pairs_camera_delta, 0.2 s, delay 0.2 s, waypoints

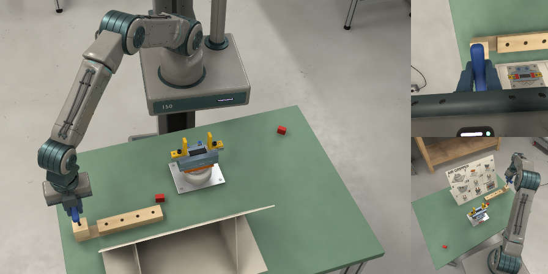R -344 191 1348, -2 65 76, 95 -22 21, 17. Base. Camera 1292, 3 -65 -76

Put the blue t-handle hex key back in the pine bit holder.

position x=+0 y=+6 z=+8 rotation rx=-0.1 ry=+0.0 rz=+0.0 grip=-17 | base forward=+0 left=+0 turn_left=+0.0
